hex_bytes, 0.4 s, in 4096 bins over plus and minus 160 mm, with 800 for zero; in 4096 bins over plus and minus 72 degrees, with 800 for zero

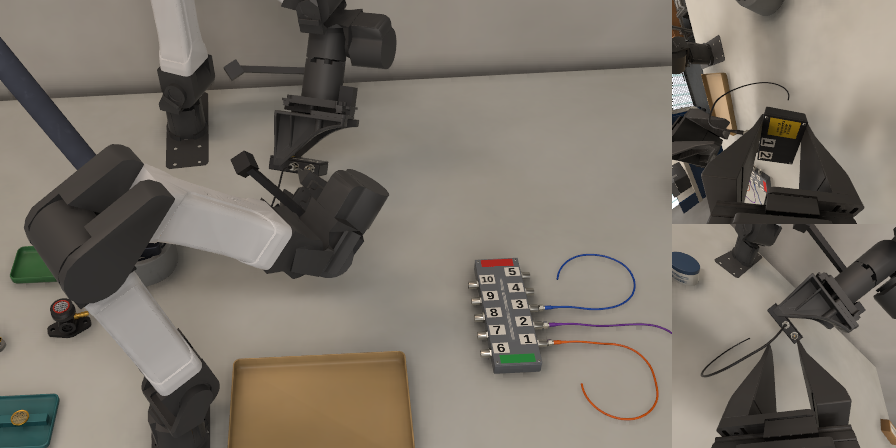R -89 794 872, -7 41 91, 59 -71 37, 32. L -111 830 970, -17 79 -59, 22 61 76, 49. Camera 931, -3 71 71, 100 4 0

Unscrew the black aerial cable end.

81C8318487F180280E91A80E8037FD80180680279F
